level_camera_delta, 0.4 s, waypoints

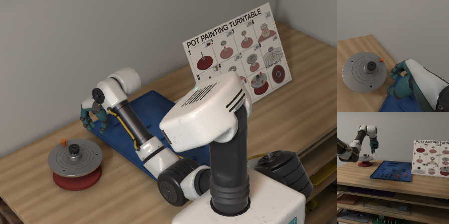R -213 1052 1266, 0 100 1, -84 0 54, 25, tips 15 27 124, 24 67 125, 6 67 126, -10 40 66, -22 40 58. Base. Camera 1930, 0 62 79, 100 0 0

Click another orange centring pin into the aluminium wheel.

R607500505499464500501t500499500i500500500m500500500r500500500l501500501 B500500500
